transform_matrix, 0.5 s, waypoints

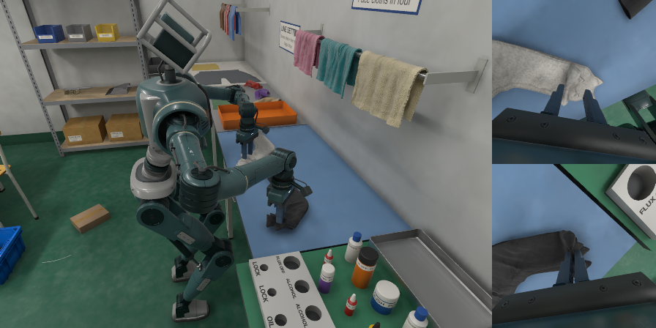R 323 -407 847, -2 -11 -99, -66 -75 9, 5. L 319 35 845, 0 0 -100, -73 -68 0, 37. Base. Camera 56 -1054 1472, 20 83 -52, 97 -23 0
right matrix: 0.751 -0.660 -0.018 0.323 -0.657 -0.746 -0.109 -0.407 0.058 0.093 -0.994 0.847; gripper: 0.005
left matrix: 0.685 -0.729 -0.002 0.319 -0.729 -0.685 -0.002 0.035 0.000 0.002 -1.000 0.845; gripper: 0.037
base: 0.000 0.000 0.000

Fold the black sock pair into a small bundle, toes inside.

right matrix: 0.792 -0.594 -0.141 0.353 -0.610 -0.766 -0.202 -0.373 0.012 0.246 -0.969 0.882; gripper: 0.006
left matrix: 0.684 -0.729 -0.002 0.319 -0.729 -0.684 -0.002 0.035 0.000 0.003 -1.000 0.844
